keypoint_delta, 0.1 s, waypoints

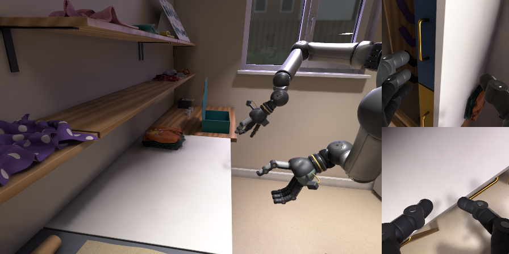R 246 362 1019, -66 74 12, 56 39 73, 30, tips 0 -25 145, 23 103 129, 0 23 147, -23 103 129. L 274 418 651, -80 58 14, -57 -81 10, 85, tips 0 52 145, 23 -51 147, 0 -50 147, -23 -50 147. Base. Camera 1268, 1 32 95, 100 -2 0

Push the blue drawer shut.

R500500501497498495503502501t500500500i500500500m500500500r500500500 L500494499496496501501503500t500500500i500500500m500500500r500500500 B500500500
